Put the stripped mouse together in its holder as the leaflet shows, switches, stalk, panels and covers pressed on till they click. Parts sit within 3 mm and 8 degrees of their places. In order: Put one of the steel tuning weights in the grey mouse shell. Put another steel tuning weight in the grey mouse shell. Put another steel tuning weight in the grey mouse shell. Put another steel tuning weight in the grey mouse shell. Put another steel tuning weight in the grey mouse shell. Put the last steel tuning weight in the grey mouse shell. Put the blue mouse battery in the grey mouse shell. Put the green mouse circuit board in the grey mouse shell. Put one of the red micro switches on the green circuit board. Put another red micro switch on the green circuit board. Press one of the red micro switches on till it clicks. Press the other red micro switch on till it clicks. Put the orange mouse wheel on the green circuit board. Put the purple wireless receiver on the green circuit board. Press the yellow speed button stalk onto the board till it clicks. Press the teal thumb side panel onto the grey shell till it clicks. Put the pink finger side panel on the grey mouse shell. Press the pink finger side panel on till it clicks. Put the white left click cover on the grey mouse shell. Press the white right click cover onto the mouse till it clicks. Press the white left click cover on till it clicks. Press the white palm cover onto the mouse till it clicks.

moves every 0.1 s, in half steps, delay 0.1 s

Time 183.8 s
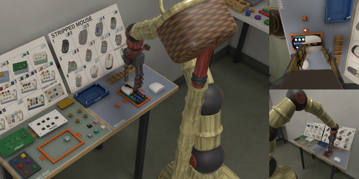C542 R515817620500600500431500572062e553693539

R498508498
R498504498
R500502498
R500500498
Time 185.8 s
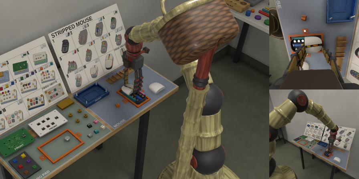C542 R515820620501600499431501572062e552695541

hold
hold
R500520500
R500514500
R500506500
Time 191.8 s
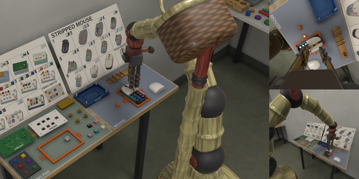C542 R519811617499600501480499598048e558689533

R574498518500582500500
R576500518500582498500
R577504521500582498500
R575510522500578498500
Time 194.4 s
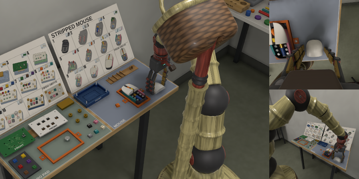C542 R546825625500600501573499568078e565693542

hold
hold
hold
hold
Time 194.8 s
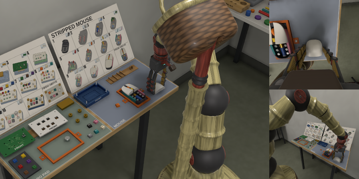C542 R546825625500600501573499568067e565693542

R500498498500500500493
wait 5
R500482498500512500500
R498468498500528500500
R497456495500550500500
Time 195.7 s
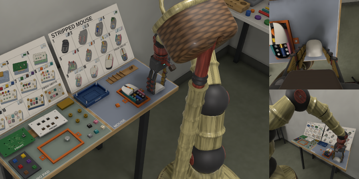C542 R546823625500600501577499564067e566692541

R492458490498568500500
R488460489500578500500
R485466486500578500500
R483472484500578500500
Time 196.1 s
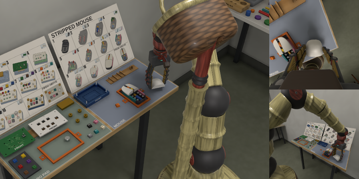C542 R544816623500600501598500522067e566689537

R479478481498578500500
R479482481498580500500
R479486481498580500500
R478488481500578500500
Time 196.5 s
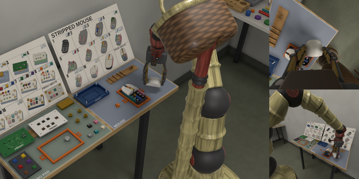C542 R540812620500600500595499467067e565688534

R478490479500578500500
R478494479500578500500
R478494481500580502500
R478496481500578502500
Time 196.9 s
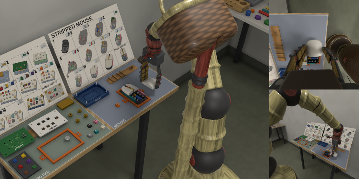C542 R536811616500600499564499423067e563687531

R478496481500578500500
R478498479500578500500
R476496478502580500500
R476498478502580500500
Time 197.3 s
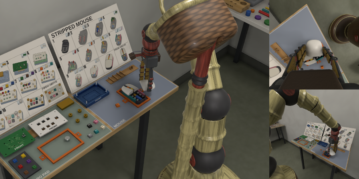C542 R531811613499600500514500401067e562686529

R476498478500580500500
R474502476500578500500
R473504476500578500500
R476514478500572500500
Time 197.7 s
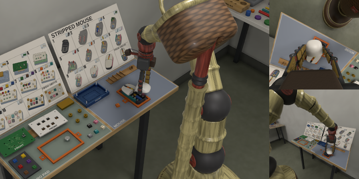C542 R526812609499600501460500408067e560686527

R481524484500562500500
R492528490500538500500
R497522495
R500510498
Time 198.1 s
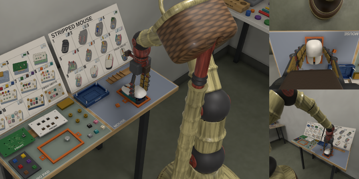C542 R522817606500600501430500429067e558687528

hold
hold
hold
R502496498500502500500
hold
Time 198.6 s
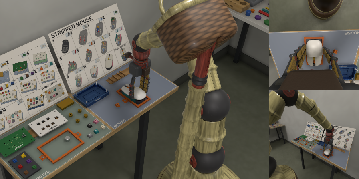C542 R522818606499600501430500429067e558687528

hold
hold
R500502500
R500506502
R500506502
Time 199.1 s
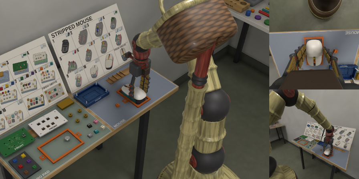C542 R522819606500600501429500429067e558688529

R500502502
R500500500
R500500500
R500502500
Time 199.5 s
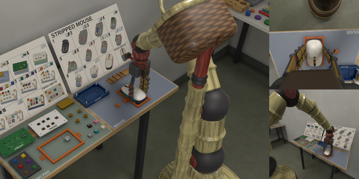C542 R522819606500600501429500429067e558688529

hold
hold
R500504498
R500506498
R500510498
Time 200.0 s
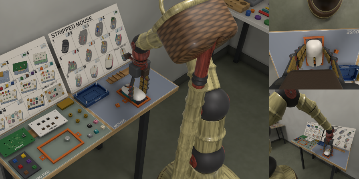C542 R522820606499600501429500429067e558688530

R502512498
R502516498
R502518498
R500520498
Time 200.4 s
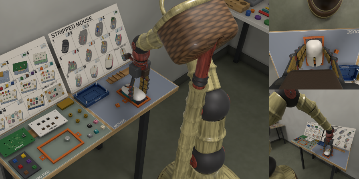C542 R522820607499600501429500429067e558688530

R500524498
hold
hold
hold
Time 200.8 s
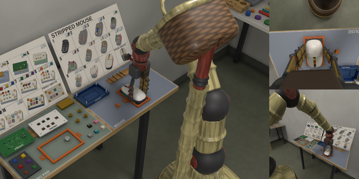C542 R521821607499600501429500430067e557689531

R503514497
hold
R502510498
R500502498
R500498498500500500510
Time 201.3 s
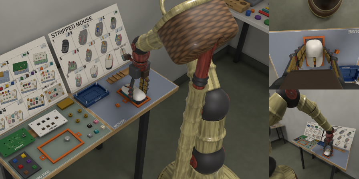C542 R521821607499600501429500430067e557689531

R500498498500500500507
hold
hold
hold
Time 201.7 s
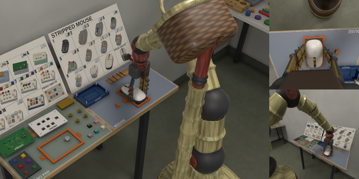C542 R521821607499600501429500430068e557689530

hold
hold
hold
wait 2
R502486500
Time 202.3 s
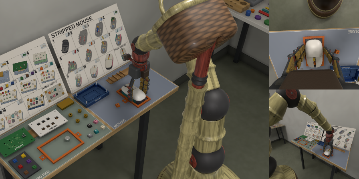C542 R521821607499600501429500430074e557689530

R502470500
R500448500
R500436498
R498426500
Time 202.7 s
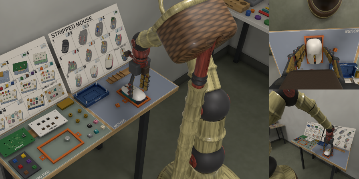C542 R521813607499600501429500430074e559686527

R497426503
R489438512
R484456515
R482476519
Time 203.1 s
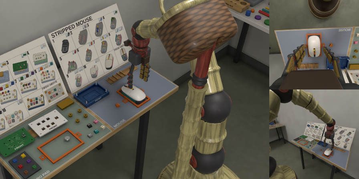C542 R519801609499600501429500430074e560684524

R484490515
R490498508
R498498502
hold
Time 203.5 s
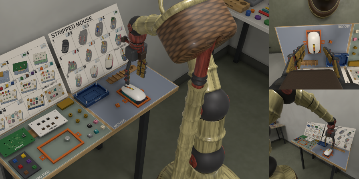C542 R517800611499600501429500430074e559684526

hold
hold
hold
hold
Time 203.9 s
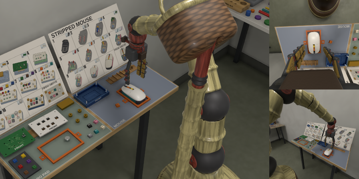C542 R517800611499600501429500430074e559684526

hold
hold
hold
hold
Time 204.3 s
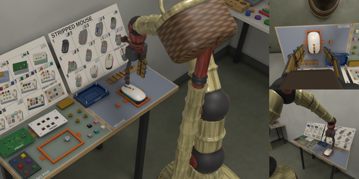C542 R517800611499600501429500430074e559684526

hold
hold
hold
hold
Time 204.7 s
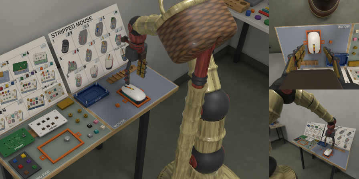C542 R517800611499600501429500430074e559684526

done
